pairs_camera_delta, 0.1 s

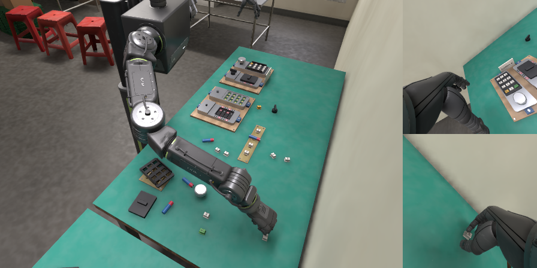R 180 271 742, 0 70 72, 92 28 -26, 10, tips 12 23 105, 13 55 105, 5 36 63, -8 34 55, -18 33 50. L 245 -627 1305, -1 70 72, -95 -23 22, 81, tips 13 10 103, 18 -89 104, 3 -90 105, -11 -90 102, -24 -88 86. Base. Camera 763, 0 -70 -72

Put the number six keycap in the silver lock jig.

R: position x=+13 y=+15 z=-17 rotation rx=+0.0 ry=+0.0 rz=+0.1 grip=+1 thumb thumb_x=+0 thumb_y=+0 thumb_z=+0 index index_x=+0 index_y=+0 index_z=+0 middle middle_x=+0 middle_y=+0 middle_z=+0 ring ring_x=+0 ring_y=+0 ring_z=+0 little little_x=+1 little_y=+0 little_z=+0 | L: position x=+0 y=+0 z=+0 rotation rx=-0.1 ry=+0.0 rz=+0.0 | base forward=+0 left=+0 turn_left=+0.0
